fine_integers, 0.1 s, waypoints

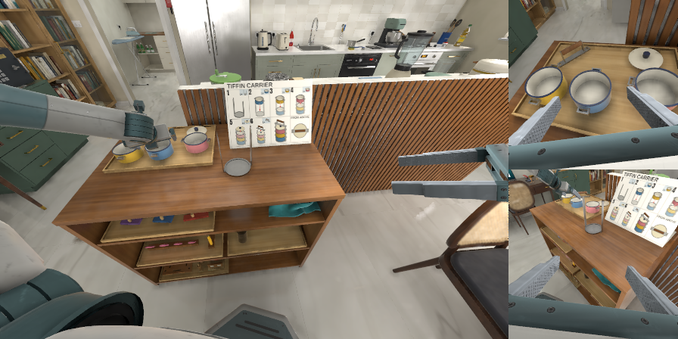R 466 -239 253, 31 78 -54, 88 -46 -16, 128. L 615 548 111, 58 49 -64, 64 -77 -1, 128. Base. Camera 135 19 516, 70 16 -69, 23 -97 0
46559,-23883,25251,-20382,-11189,-9795,12800,61485,54829,11063,-24562,-8817,-11360,12800,0,0,0

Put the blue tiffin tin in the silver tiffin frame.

46524,-23837,25270,-20364,-11194,-9812,12800,62160,55574,8865,-24043,-10261,-10636,12800,-4,3,3
